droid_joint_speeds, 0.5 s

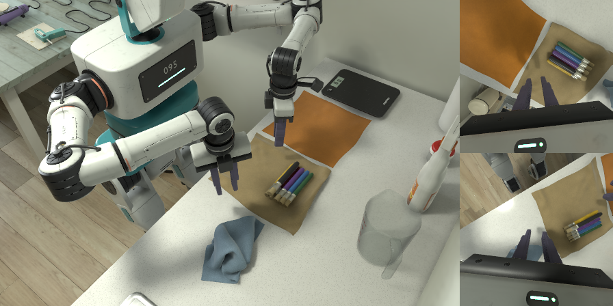R joints 107 36 -93 104 -72 89 -77, 429 -114 1007, -1 9 -100, 58 81 7, 29. L joints 101 35 -88 106 -79 95 -68, 422 124 986, 0 0 -100, 64 -77 0, 26. Torso joints 339. Base. Camera 864 -595 1837, -44 51 -74, 77 64 -3

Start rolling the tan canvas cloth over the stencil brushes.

[-0.01, -0.05, -0.04, -0.40, 0.00, 0.05, 0.24, 0.77, 0.00, -0.20, -0.04, -0.37, -0.03, 0.00, 0.40, 0.80, 0.000, 0.000, 0.000, 0.000]
